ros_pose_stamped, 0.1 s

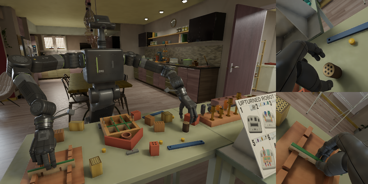R 560 -394 47, 1 0 -100, 99 -11 1, 1, tips 15 38 124, 24 55 126, 6 55 125, -10 40 63, -21 39 57. L 585 303 81, 0 0 -100, -100 -6 0, 58, tips 15 -10 125, 24 -83 126, 6 -83 125, -10 -40 66, -21 -39 60. Base. Camera 1147 -336 462, -84 47 -26, 49 87 -1
right_pose: {position: {x: 0.5604, y: -0.3942, z: 0.0472}, orientation: {x: 0.746, y: 0.666, z: 0.002, w: 0.002}}
right_gripper: {position: 0.0014}
right_thumb: {thumb_x: 0.0151, thumb_y: 0.0383, thumb_z: 0.1242}
right_index: {index_x: 0.0236, index_y: 0.0548, index_z: 0.1256}
right_middle: {middle_x: 0.0062, middle_y: 0.0547, middle_z: 0.1253}
right_ring: {ring_x: -0.0098, ring_y: 0.0399, ring_z: 0.0633}
right_little: {little_x: -0.0212, little_y: 0.0389, little_z: 0.0574}
left_pose: {position: {x: 0.5850, y: 0.3032, z: 0.0812}, orientation: {x: -0.729, y: 0.684, z: 0.001, w: 0.001}}
left_gripper: {position: 0.0583}
left_thumb: {thumb_x: 0.0152, thumb_y: -0.0100, thumb_z: 0.1245}
left_index: {index_x: 0.0236, index_y: -0.0834, index_z: 0.1256}
left_middle: {middle_x: 0.0061, middle_y: -0.0833, middle_z: 0.1253}
left_ring: {ring_x: -0.0099, ring_y: -0.0401, ring_z: 0.0664}
left_little: {little_x: -0.0215, little_y: -0.0392, little_z: 0.0597}
base: {forward: 0.0000, left: 0.0000, turn_left: 0.000}

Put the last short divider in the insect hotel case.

right_pose: {position: {x: 0.5604, y: -0.3941, z: 0.0476}, orientation: {x: 0.746, y: 0.666, z: 0.002, w: 0.002}}
right_gripper: {position: 0.0000}
right_thumb: {thumb_x: 0.0163, thumb_y: 0.0497, thumb_z: 0.1205}
right_index: {index_x: 0.0225, index_y: 0.0492, index_z: 0.1237}
right_middle: {middle_x: 0.0057, middle_y: 0.0493, middle_z: 0.1226}
right_ring: {ring_x: -0.0098, ring_y: 0.0399, ring_z: 0.0603}
right_little: {little_x: -0.0202, little_y: 0.0399, little_z: 0.0544}
left_gripper: {position: 0.0587}
left_thumb: {thumb_x: 0.0154, thumb_y: -0.0104, thumb_z: 0.1245}
left_index: {index_x: 0.0237, index_y: -0.0832, index_z: 0.1256}
left_middle: {middle_x: 0.0060, middle_y: -0.0835, middle_z: 0.1253}
left_ring: {ring_x: -0.0099, ring_y: -0.0404, ring_z: 0.0662}
left_little: {little_x: -0.0212, little_y: -0.0395, little_z: 0.0599}
base: {forward: 0.0000, left: 0.0001, turn_left: 0.000}
